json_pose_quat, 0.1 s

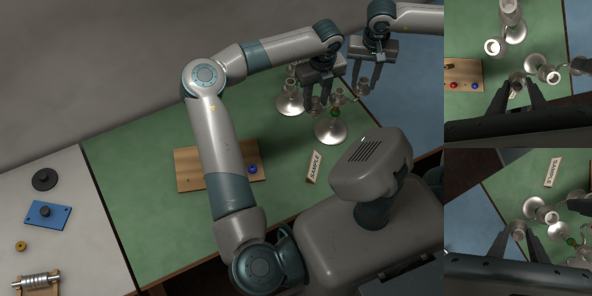R 517 -309 192, 0 0 -100, 55 83 0, 41. L 510 -147 192, 0 0 -100, -6 -100 0, 41. Base. Camera -280 407 1388, 53 -17 -83, -38 -92 -5
{"right": {"position": [0.517, -0.309, 0.192], "rotation": [0.001, -0.288, -0.958, -0.001], "gripper": 0.041}, "left": {"position": [0.510, -0.147, 0.192], "rotation": [0.002, -1.000, 0.030, 0.000], "gripper": 0.041}, "base": [0.000, 0.000, 0.000]}

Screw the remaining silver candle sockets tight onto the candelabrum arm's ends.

{"right": {"position": [0.518, -0.309, 0.192], "rotation": [0.001, -0.262, -0.965, -0.001]}, "left": {"position": [0.511, -0.147, 0.193], "rotation": [0.001, -1.000, 0.003, 0.000]}}
